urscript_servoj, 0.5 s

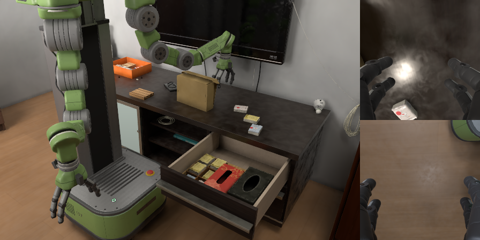R joints 42 -10 18 108 111 158 -21, 318 -414 545, 0 0 -100, 0 100 0, 126, tips 18 -74 147, 18 74 147, -18 74 147, -18 -74 147. L joints 73 20 35 52 128 136 -49, 232 692 595, -2 0 -100, 25 97 0, 82, tips 18 49 147, 18 -49 147, -18 -48 147, -18 48 147. Torso joints 434. Base. Camera 1052 -840 1271, -52 71 -47, 80 59 0
servoj([0.7415, -0.1668, 0.3179, 1.8806, 1.9408, 2.7594, -0.3718]) # right
rq_move(0) # right
set_thumb([0.018, -0.074, 0.147]) # right
set_index([0.018, 0.074, 0.147]) # right
set_middle([-0.018, 0.074, 0.147]) # right
set_ring([-0.018, -0.074, 0.147]) # right
servoj([1.2669, 0.3413, 0.6147, 0.9094, 2.2307, 2.3806, -0.8529]) # left
rq_move(89) # left
set_thumb([0.018, 0.049, 0.147]) # left
set_index([0.018, -0.049, 0.147]) # left
set_middle([-0.018, -0.048, 0.147]) # left
set_ring([-0.018, 0.048, 0.147]) # left
set_torso([0.434])
set_base([0.000, 0.000, 0.0000])

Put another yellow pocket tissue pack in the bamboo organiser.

servoj([0.7404, -0.1659, 0.3173, 1.8799, 1.9405, 2.7587, -0.3707]) # right
servoj([1.5629, 0.2135, 0.7115, 0.9395, 2.2495, 2.3705, -1.2067]) # left
set_middle([-0.018, -0.049, 0.147]) # left
set_ring([-0.018, 0.049, 0.147]) # left
